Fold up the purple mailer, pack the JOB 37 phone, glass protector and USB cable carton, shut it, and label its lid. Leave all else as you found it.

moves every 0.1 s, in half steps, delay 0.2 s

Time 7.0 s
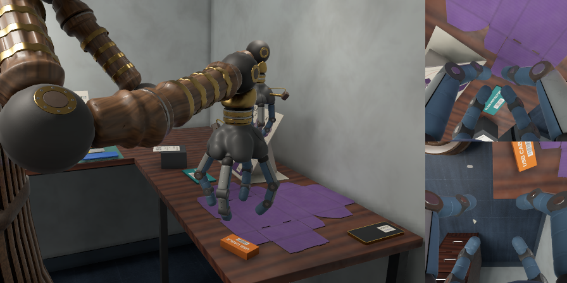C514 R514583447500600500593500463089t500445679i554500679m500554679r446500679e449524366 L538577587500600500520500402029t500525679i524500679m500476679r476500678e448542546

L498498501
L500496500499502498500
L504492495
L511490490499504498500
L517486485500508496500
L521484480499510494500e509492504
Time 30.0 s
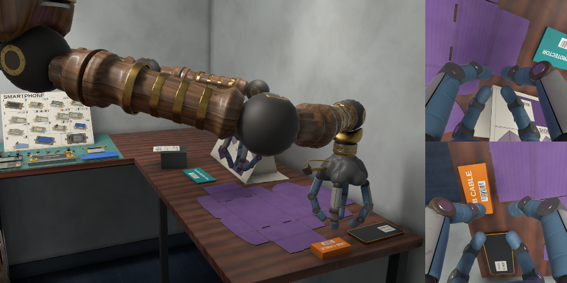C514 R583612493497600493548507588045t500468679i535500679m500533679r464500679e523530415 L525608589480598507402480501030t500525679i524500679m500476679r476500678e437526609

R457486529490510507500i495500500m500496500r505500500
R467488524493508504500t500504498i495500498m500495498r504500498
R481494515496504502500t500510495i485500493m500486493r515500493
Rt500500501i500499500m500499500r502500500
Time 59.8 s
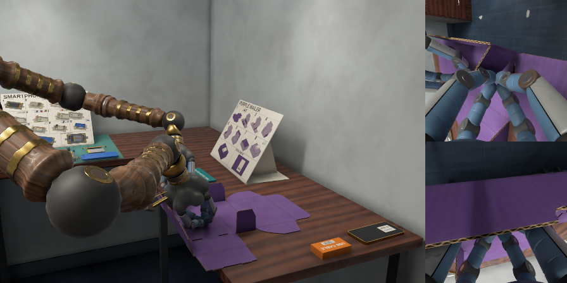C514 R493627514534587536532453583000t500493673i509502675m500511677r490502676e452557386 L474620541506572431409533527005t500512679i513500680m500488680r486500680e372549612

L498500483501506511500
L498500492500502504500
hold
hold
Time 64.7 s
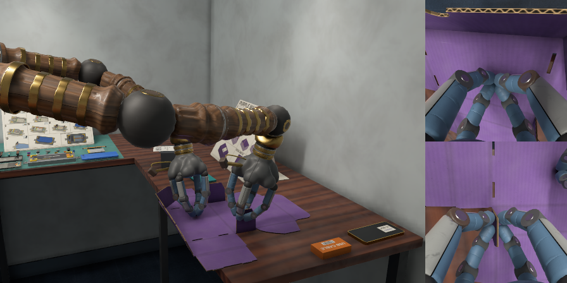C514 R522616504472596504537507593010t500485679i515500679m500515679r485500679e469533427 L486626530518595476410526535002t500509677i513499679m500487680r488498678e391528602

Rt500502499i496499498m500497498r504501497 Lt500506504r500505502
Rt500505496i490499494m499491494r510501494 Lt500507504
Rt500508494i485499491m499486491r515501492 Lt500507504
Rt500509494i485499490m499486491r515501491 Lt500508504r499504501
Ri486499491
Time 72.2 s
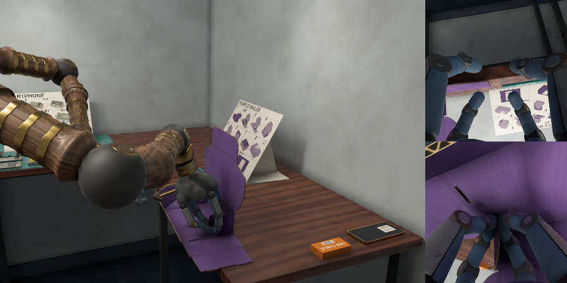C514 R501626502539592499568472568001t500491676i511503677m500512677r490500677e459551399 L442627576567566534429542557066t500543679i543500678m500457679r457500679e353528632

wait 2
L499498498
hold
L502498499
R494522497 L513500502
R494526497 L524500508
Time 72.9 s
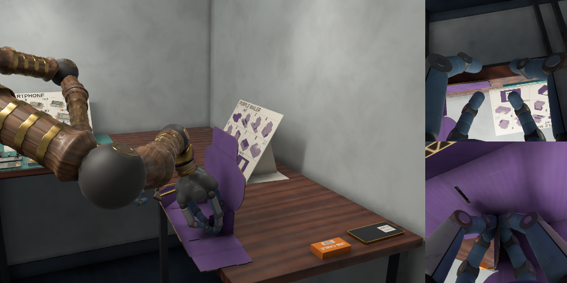C514 R501626502539592499568472568001t500491676i511503677m500512677r490500677e459551399 L442627576567566534429542557066t500543679i543500678m500457679r457500679e353529632

R494528497 L535498511
R494530497 L541498515e517490493
L537498515e515490494
L529492512497500499500e504490500
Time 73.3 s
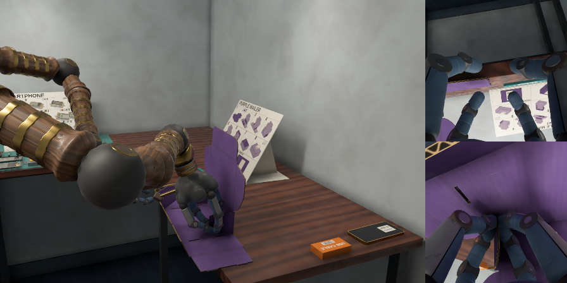C514 R501627501539592499568472568001t500491675i511503677m500512677r490500677e459551399 L450627579567566534429542557066t500543679i543500678m500457679r457500679e356528631

L518480509489500497500e483488511
L509464504481500494500e465482520
L504450500477500491500e457476525
L508440494477500490500i499500500e457472525
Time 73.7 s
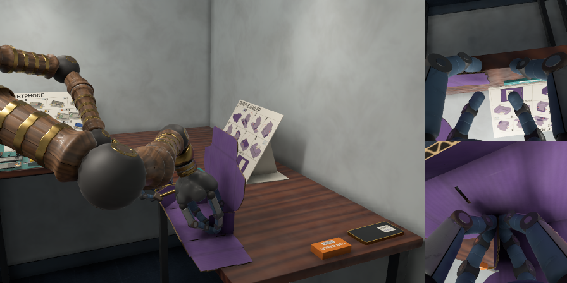C514 R501627501539592499568472568001t500491675i511503677m500512677r490500677e459551399 L454623581568567530430548553066t500543679i543500679m500457679r457500679e353524633

L511438483477500491500
L513440473477500491500i498499500
L515448463473502491500i498498500
L514458457471502492500i498497500e480500508
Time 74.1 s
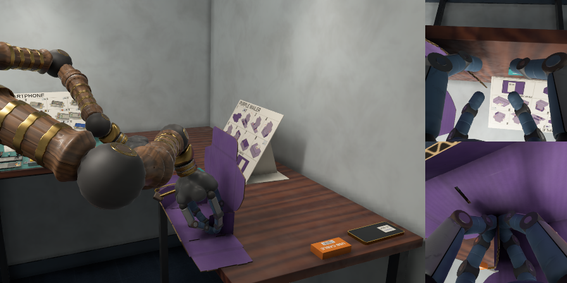C514 R501627502539592499568472568001t500491675i511503677m500512677r490500677e459551399 L456612578572567519433559544066t500543679i544502679m500457679r457500679e347520636

L502480456471502497500i498497500
L491502457472502499500i499497500
L479522459472502503500
L470536459475502508500
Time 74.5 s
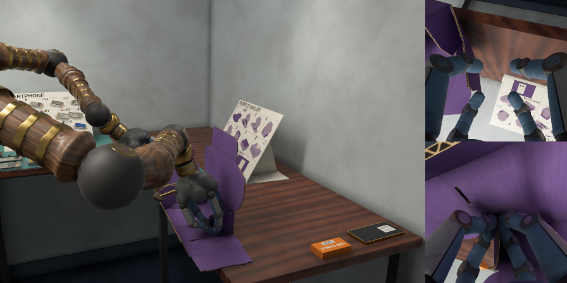C514 R501627502539592499568472568001t500491675i511503677m500512677r490500677e459552399 L457605567574567503436571529066t500543679i541500679m500457679r457500679e340522638

L472542458477502512500i501500500
L481540456479500516500i501501500m502500500e512512494
L493532456481498516500i501501500e530504489
L502526456487496514500e536506488
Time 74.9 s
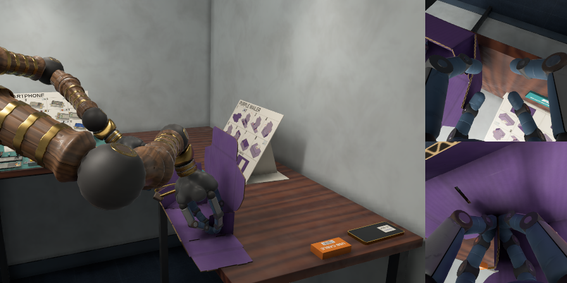C514 R501627502539592499568472568001t500491675i511503677m500512677r490500677e459552399 L451613559570571491431570518066t500543679i542499679m499457679r457500679e337528638

R495530496 L505520457491494509500m502500500e535520484
L507512462496494505500e529526483
L513504473504492498500e528530481
L518496482511492492500
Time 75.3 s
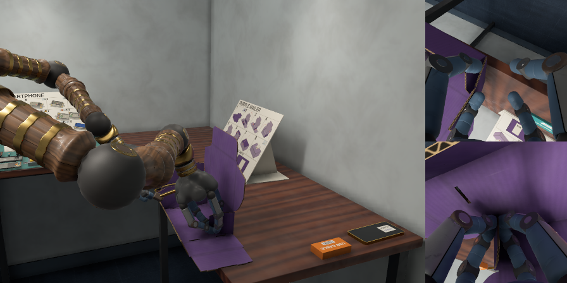C514 R501627502539592499568472568001t500491675i511503677m500512677r490500677e459551399 L452618549564576487424565508066t500543679i542500679m500457679r457500679e344533635

L520488487515492485500
L522482491517492480500
L522482486513496482500
L522486477509500486500m501499501e523518484
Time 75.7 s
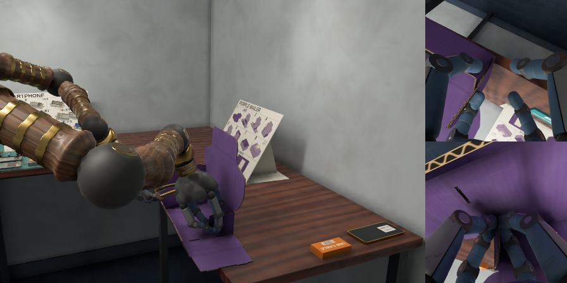C514 R501627502539592499568472568001t500491675i511503677m500512677r490500677e459551399 L456616546571570498431571510065t500543679i542501679m500458678r457500679e349541630

L520494469502506495500i501499500
L522500464498512501500m505494502
L524504465497518511500i501498500m507491503
L525506471496522518500i501497501m513488505
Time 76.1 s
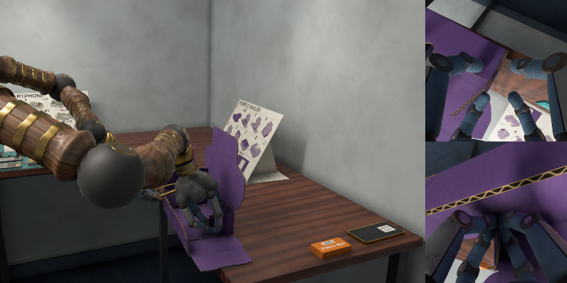C514 R501627502539592499568472568001t500491675i511503677m500512677r489500677e459551399 L460614542575566498434574513058t500543679i542502679m491465676r457500679e352543628

L520504483494524523500m513491504e548406502
L514500497491526527500m510495502
L510496506492524529500m506498500
L507492510493522526500m502501499
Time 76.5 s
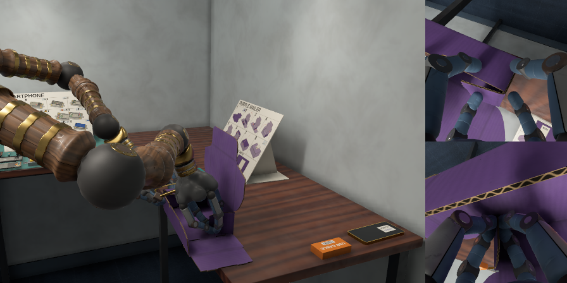C514 R501627501539592499568472568001t500491675i511503677m500512677r490500677e459551399 L464616537562577482427564522071t500543679i544499679m504452681r457500679e362525628

L507490510492520524500i499501499m501503499
L506492508494518523500m500504499e542408472
L509492509495516521500m499505499e527450479
L509494509495516521500m499505499e511498492
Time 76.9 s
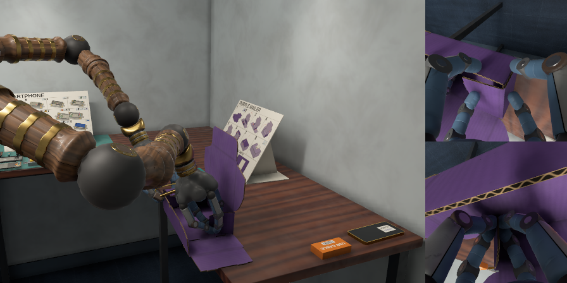C514 R501627501539592499568472568001t500491675i511503677m500512677r490500677e459551399 L465614538543585470420552531071t500543679i543499679m506452680r457500679e371503624

Re497510506 L506494508494518523500m498505499e505534497
L505496509493518526500m497504499
L506494508494520528500m496504499
L511494508494518528500m495504499
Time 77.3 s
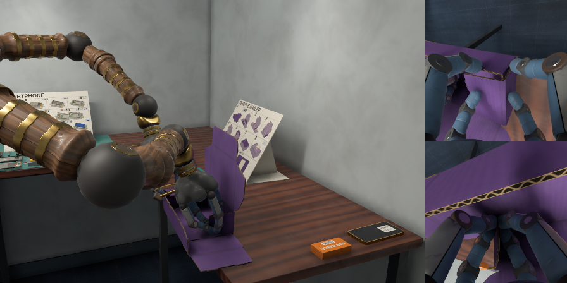C514 R501627501539592499568472568001t500491675i511503677m500512677r490500677e459551399 L466613540525589462417540539068t500543679i543500679m505455679r457500679e372506623

L515496508495514525500m495503499
L525496509499510519500m494502500
L537498515r501498500e537512467
L541502515502498504500m496500500
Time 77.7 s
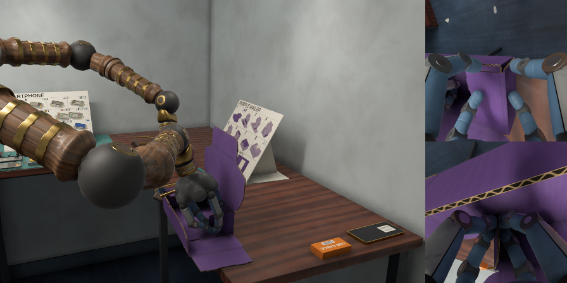C514 R501627501539592499568472568001t500491675i511503677m500512677r490500677e459551399 L469611542504590457416527548064t500543679i543500679m501460678r457501679e379513617

L537502515m496499501
L525504509m497498501r500499500
L512504505m497497501
Lm498497501
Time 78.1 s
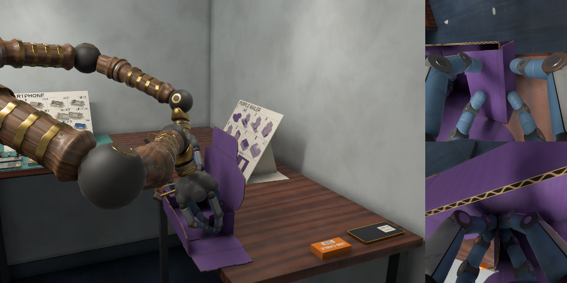C514 R501627501539592499568472568001t500491675i511503677m500512677r490500677e459551399 L477611545503590457416525547063t500543679i543500679m499460678r458500679e383514613

Lm498496501
hold
L500502500502498499500m499496501r500501500
L499506498505494497500
L501514497512490494500m499497501
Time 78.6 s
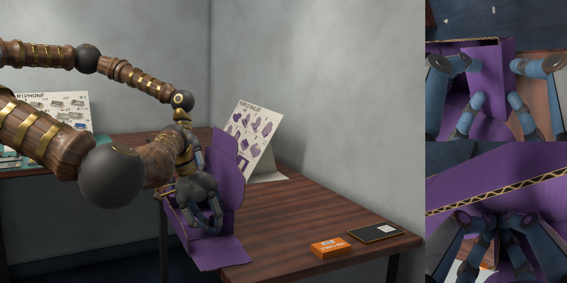C514 R501627501539592499568472568001t500491675i511503677m500512677r490500677e459551399 L477611545503590457416525547065t500543679i543500679m499458678r458499679e383514613

L502520495518488491500
L503524492524484490500e522454482
L502522490528484492500m500499500e533444467
L500522491530488493500i499501501m501501500e543448453
